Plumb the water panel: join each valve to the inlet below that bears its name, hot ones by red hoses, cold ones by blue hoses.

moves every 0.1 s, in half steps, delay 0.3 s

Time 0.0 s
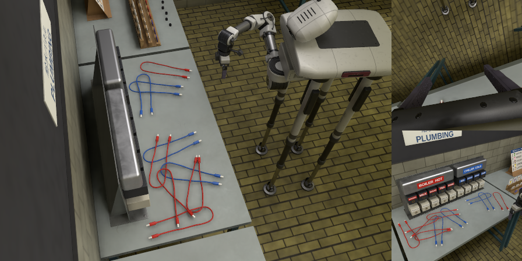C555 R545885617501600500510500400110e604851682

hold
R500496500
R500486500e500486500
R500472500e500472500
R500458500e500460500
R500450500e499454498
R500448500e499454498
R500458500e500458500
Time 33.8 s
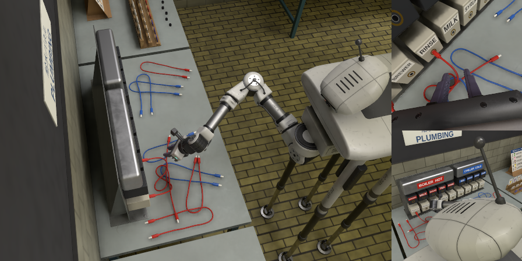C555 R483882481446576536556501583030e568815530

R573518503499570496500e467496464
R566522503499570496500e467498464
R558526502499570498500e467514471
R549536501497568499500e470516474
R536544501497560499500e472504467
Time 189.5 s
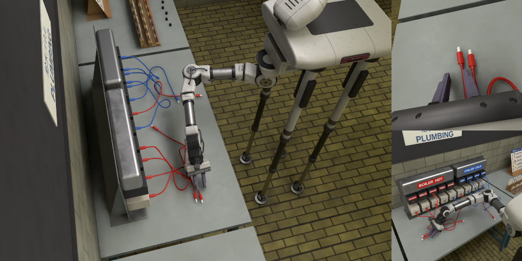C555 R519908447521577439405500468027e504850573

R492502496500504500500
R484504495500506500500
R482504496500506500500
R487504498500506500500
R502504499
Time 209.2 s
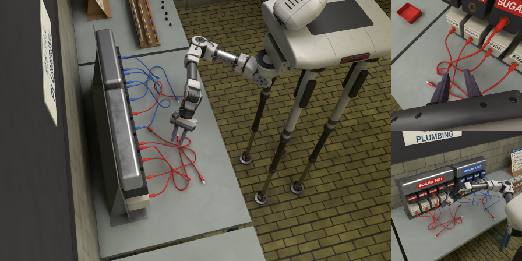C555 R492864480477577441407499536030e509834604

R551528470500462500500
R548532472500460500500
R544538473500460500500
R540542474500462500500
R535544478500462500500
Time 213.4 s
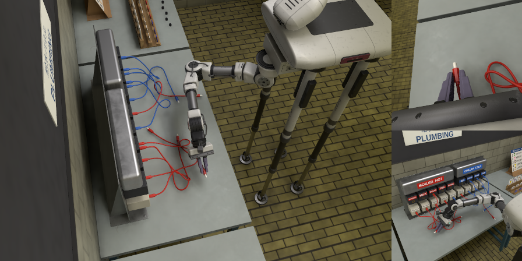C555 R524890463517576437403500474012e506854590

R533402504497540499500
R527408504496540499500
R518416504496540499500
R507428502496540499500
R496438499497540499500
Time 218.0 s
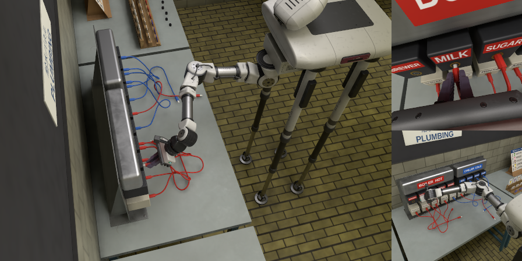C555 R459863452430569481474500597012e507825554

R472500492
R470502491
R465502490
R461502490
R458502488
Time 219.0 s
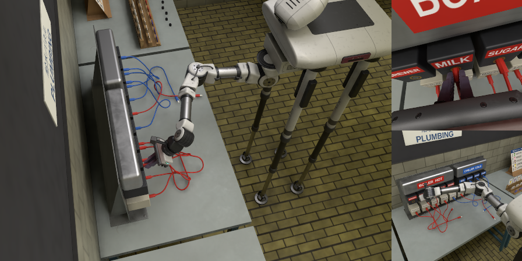C555 R458863452432571482474499597012e507826552

hold
hold
hold
hold
R497508497
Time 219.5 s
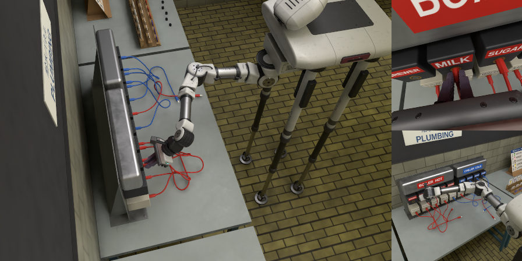C555 R458863452431571483474499597012e507825552

R499508498
R502508499
hold
hold
R500500500500500500500
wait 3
R500500500500500500518
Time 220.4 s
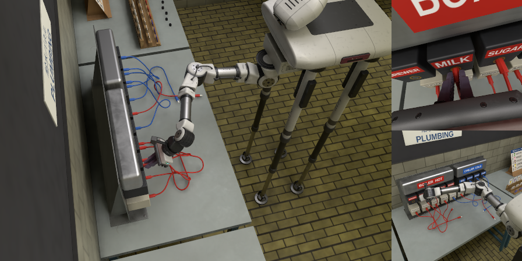C555 R458863452431570482474499597012e507825552

hold
hold
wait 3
R502500499
R518494504501500497500
R540486512501500496500
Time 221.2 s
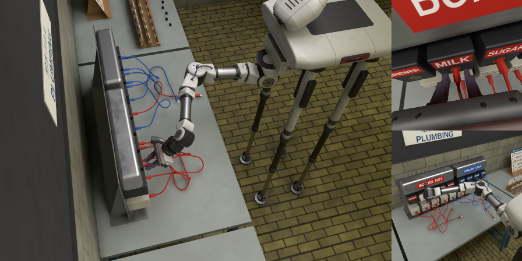C555 R458863452431570482474499597030e507825552

R559474527499504496500
R570466540499510498500
R568468560499520498500
R562476579501528496500
R542490596500532494500
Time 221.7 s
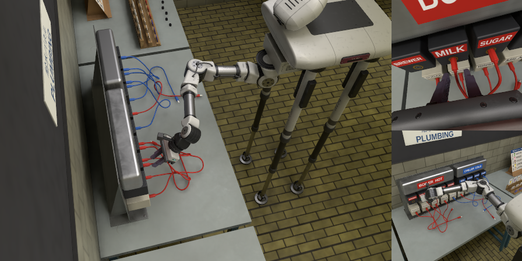C555 R468859457432571484477500597030e507821557

R521504607500534494500
R498518610501534496500
R485528608501532496500
R477540602500532494500e504490564
R471548598500532494500e507488559
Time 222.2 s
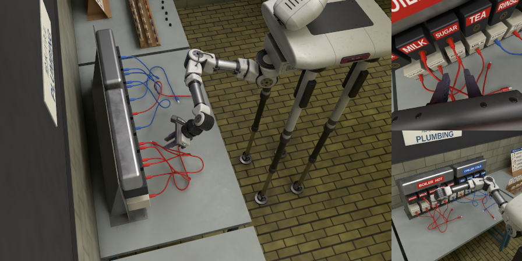C555 R477858483433574504506500600030e506818570

R465558585501532496500e502506546
R461572572499530496500
R456582550499530496500
R456588533499528496500
R467586515499520498500
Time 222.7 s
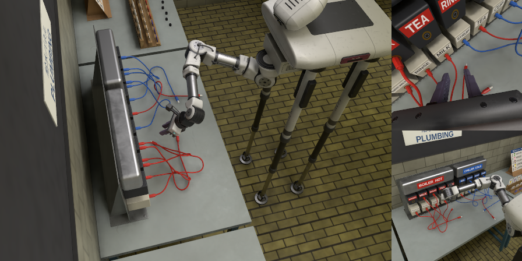C555 R468873506439577521533500594030e507820583

R480584504
R492574501500502500500
R498564501
R499548498
R501538497
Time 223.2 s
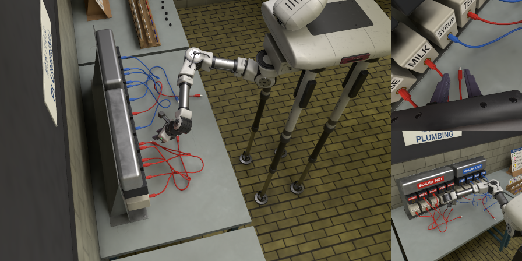C555 R462892509444578528544500590030e504832581

R500520500
R501510502
hold
hold
hold
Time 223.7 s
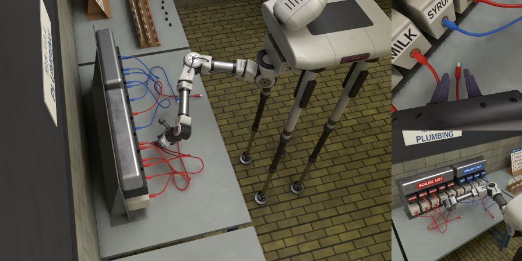C555 R462900508444578528544500590030e504836580

hold
hold
R492514501494492489500
R485530501491486478500
R482538504489486474500
R486540502491486480500
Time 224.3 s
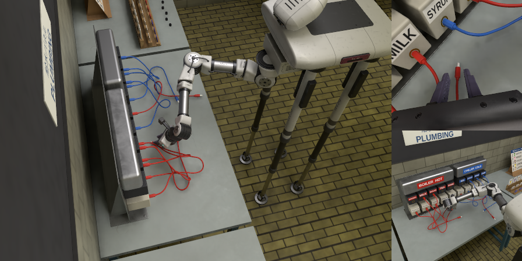C555 R462901508445579526542500591030e504837582

R492534501494492487500
R498528501498496494500
R502516499
hold
R500500500
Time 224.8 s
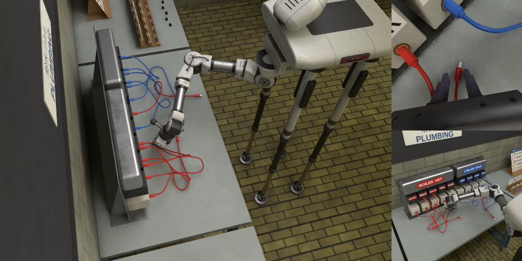C555 R459910509456588516534500594030e504842587

hold
R500500500500500500470
hold
hold
hold
hold
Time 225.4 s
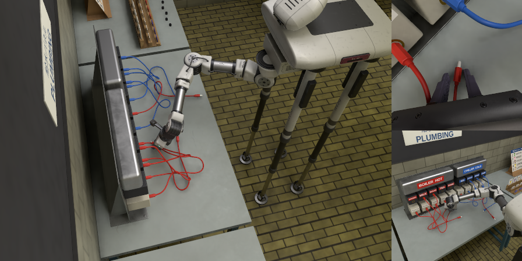C555 R459911509456588516534500594028e504842587

hold
R500496500
R500474500
R500446500
R500418500
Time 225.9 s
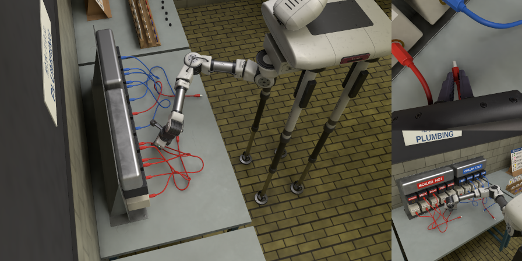C555 R459910509456588516534500594012e504842587

R504404501
R518396498
R532394494501498502500
R542396482501492504500
R545402470502486506500
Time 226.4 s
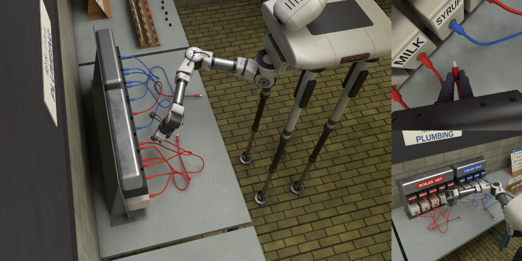C555 R461890509456588516534500594012e505832588

R548412453503484508500
R547422438503482509500
R546436422503480509500
R543450408503480509500
R538462399501480508500
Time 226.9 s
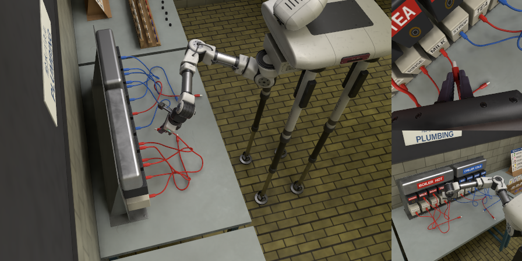C555 R472866499449585512522500597012e507818583

R535470394501480508500
R532474393501480508500
R534480392499480511500
R531486391499478511500
R529494389499478511500
